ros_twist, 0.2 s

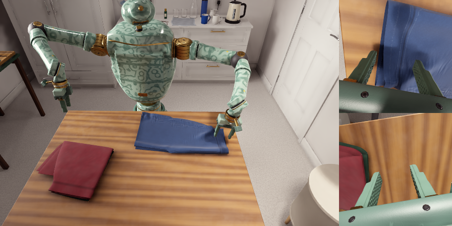R 426 -347 154, 14 0 -99, -97 -20 -14, 51. L 454 476 57, 0 -16 -99, 3 -99 16, 65. Base. Camera 1266 279 866, -76 -7 -64, -10 100 0

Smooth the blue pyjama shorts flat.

right_twist: {linear: {x: 0.000, y: 0.000, z: 0.000}, angular: {x: 0.00, y: 0.00, z: 0.00}}
right_gripper: {position: 0.051}
left_twist: {linear: {x: -0.007, y: 0.012, z: -0.068}, angular: {x: 0.00, y: 0.00, z: 0.00}}
left_gripper: {position: 0.065}
cmd_vel: {linear: {x: 0.000, y: 0.000}, angular: {z: 0.00}}
